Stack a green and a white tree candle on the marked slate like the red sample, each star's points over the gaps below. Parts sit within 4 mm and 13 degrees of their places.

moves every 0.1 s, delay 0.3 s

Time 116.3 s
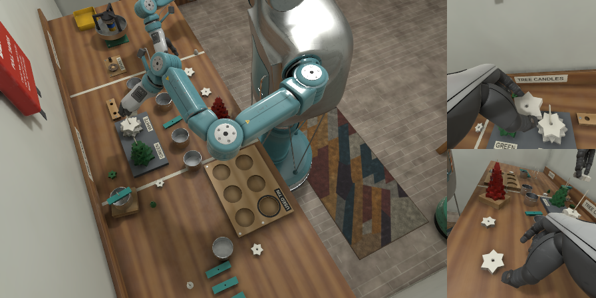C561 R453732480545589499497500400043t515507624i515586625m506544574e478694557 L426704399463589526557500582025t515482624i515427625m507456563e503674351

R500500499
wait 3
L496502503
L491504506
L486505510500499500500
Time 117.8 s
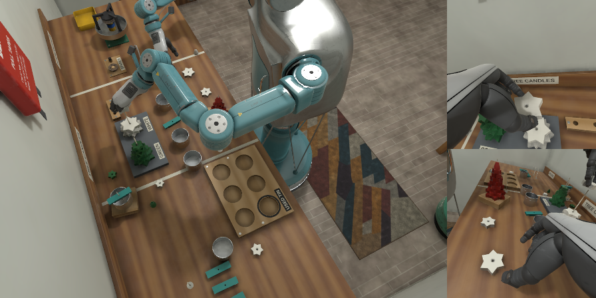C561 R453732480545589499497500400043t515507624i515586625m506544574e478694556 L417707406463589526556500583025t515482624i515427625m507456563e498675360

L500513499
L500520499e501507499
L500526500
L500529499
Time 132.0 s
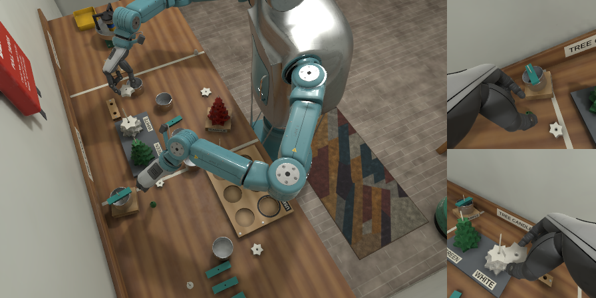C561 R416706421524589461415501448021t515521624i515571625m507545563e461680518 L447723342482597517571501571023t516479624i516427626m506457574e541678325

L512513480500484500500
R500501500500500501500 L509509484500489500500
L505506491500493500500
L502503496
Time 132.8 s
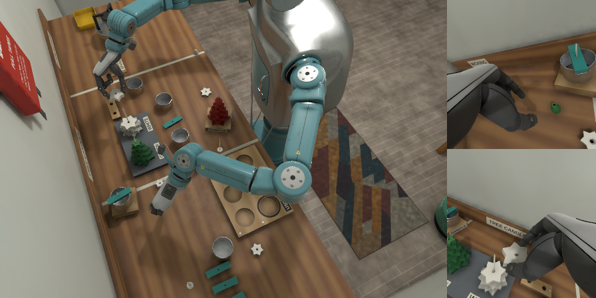C561 R411704416520589459410500457021t515521624i515571625m507545563e460676508 L454732328477597510541500591023t516479624i516427626m506457574e546681324

R507505486 L479510511
R509505483 L479511510
R509504484 L485513508
R507504487 L490514505
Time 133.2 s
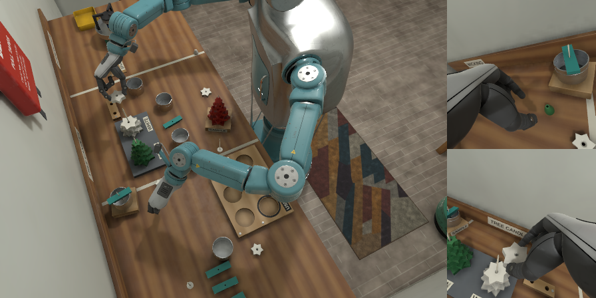C561 R413705413519589459410500457021t515521624i515571625m507545563e460677507 L450734330477597511541500591021t516479624i516428625m506457574e542681325

R504504492 L495515502
R503504495 L498516501
R501506498 L501516500
R500508500 L501514500
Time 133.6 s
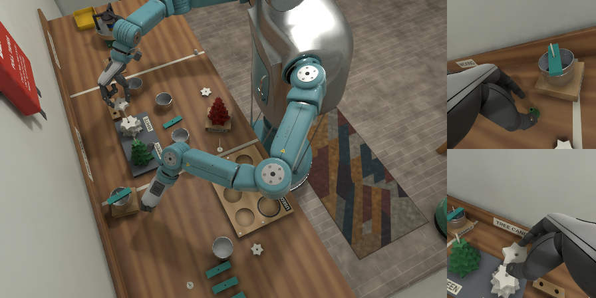C561 R416707407519589459410500457021t515521624i515571625m507545563e461677503 L444739333477597510541500591021t516478624i516428625m506457574e535684328

R500511501 L500510500
R500514500 L500506500
R500523500500501500500
R500532500e502513502 L500501500
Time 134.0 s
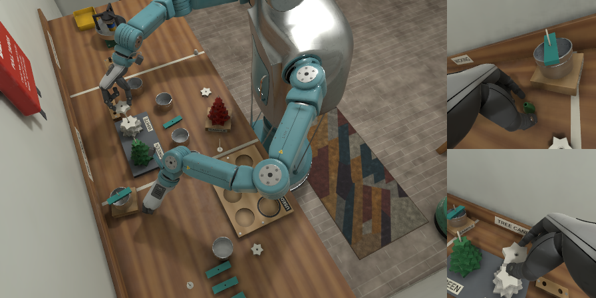C561 R416709407519589459410500457021t515521624i515571625m507545563e461679502 L444746333477597510541500591021t516478624i516428625m506457574e535687329

R500537501
R499535501
R500526500
R500514499
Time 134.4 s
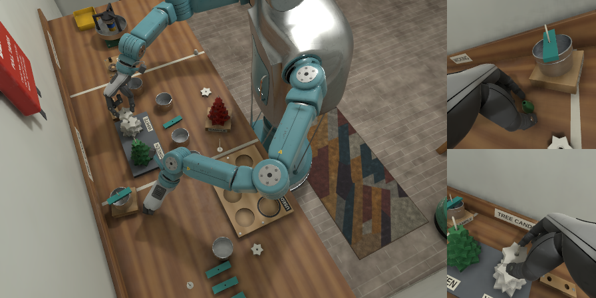C561 R416720407519589459409500458021t515521624i515571625m507545563e462683502 L444747333477597510541500591021t516478624i516428625m506457574e535687329

hold
hold
R500500501
hold
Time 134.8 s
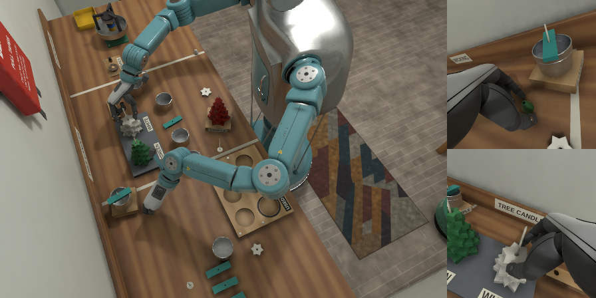C561 R416729407519589459409500458021t515521624i515571625m507545563e463689502 L444747333477597510541500591021t516478624i516428625m506457574e534687329

hold
Rt500505499i500495499 Lt499495500i499503500
Rt501500500i500499500
Rt500499500i500501500 Li500503500
Rt500499500i500502500 Lt500496500i500504500
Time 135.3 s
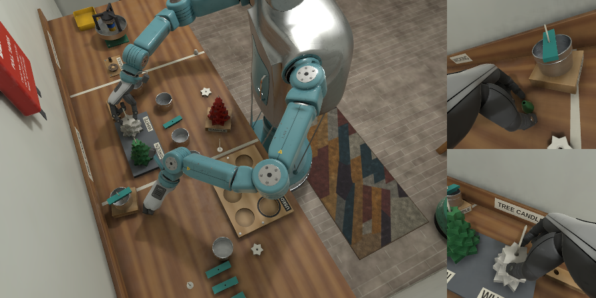C561 R416730407519589459409500458021t515521624i515571625m507545563e463689502 L444747333477597510541500591021t516478624i516428625m506457574e534687329

Rt500498500i500502500 Lt500496500
Rt500497500i500503500 Lt500496500i500504500
Rt500492500i500508500m500499504 Lt500496500i500504500
Rt500494500m500499506 Lt500496500i500504500
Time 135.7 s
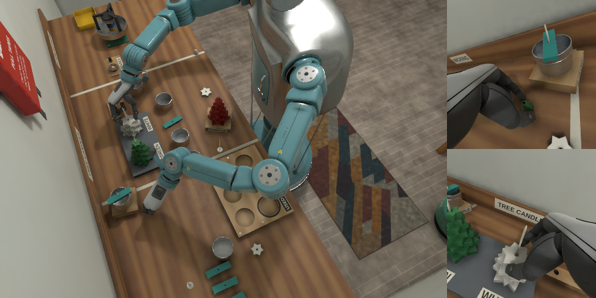C561 R416730407519589459409500458024t515520624i515572626m507545563e463689502 L444747333477597510541500591014t515473624i515431625m506457574e534687329

Rm500500506 Lt500496500i500504500
Rt500499500m500500506 Lt500499500i500501500
Rm500500505 Lt501496499i501504499m500500499
Rm500499504 Lt500492497i501508497m500500497
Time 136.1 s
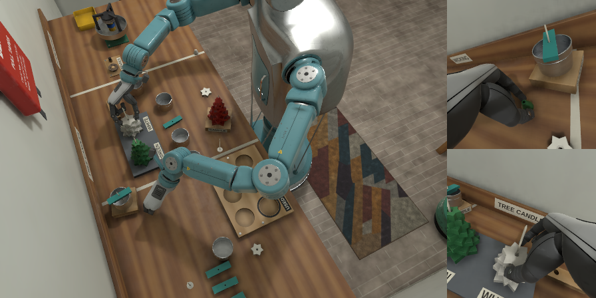C561 R416730407519589459409500458033t515513624i515579626m507544566e463689502 L444747333477597510541500591008t515469624i515435625m506457574e534687329

Lt501490497i502509497
Li501508498m500500497
R500496500 L500495500i501509498m500500497
R499488500 L500487500t500491497m500500497
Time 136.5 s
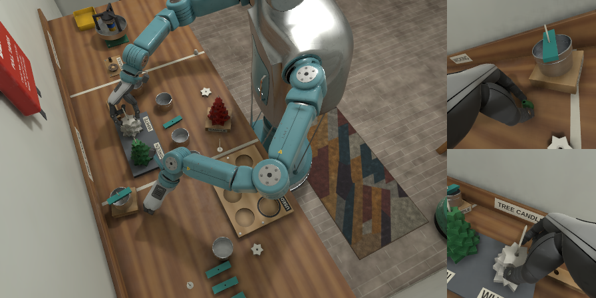C561 R416730407519589459409500458035t515512624i515581626m507544573e463689502 L444747333477597510541500591006t516467624i516437625m506457573e534687329

R498477505 L499477503500501501500m500500497
R497468512 L498468510500502500500e500486497
R500470520500497500500 L495464519500504500500t500491497m500500497e495485499
R506482526500492500500 L492464529500508500500e491487502
